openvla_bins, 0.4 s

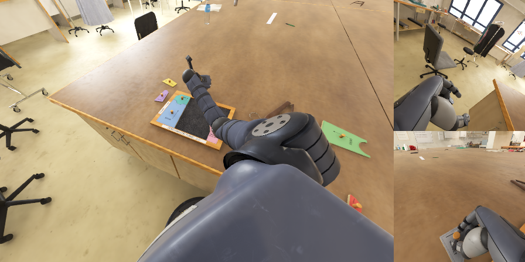R 33 -309 853, -15 -3 99, 97 -20 14, 3, tips 15 32 124, 16 56 125, 7 43 71, -10 40 63, -21 39 57. L -596 249 250, 2 -46 89, 99 -10 -7, 23, tips 15 -20 124, 15 -73 125, 6 -44 74, -10 -40 66, -22 -39 60. Base. Camera 595, 0 -57 -82

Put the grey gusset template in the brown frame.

145 153 100 128 83 63 0 128 128 128 128 128 128 128 128 126 128 128 126 128 127 127 128 128 128 128 128 128 62 128 128 128 128 128 128 128 128 128 128 128 128 128 128 128 128 128 128
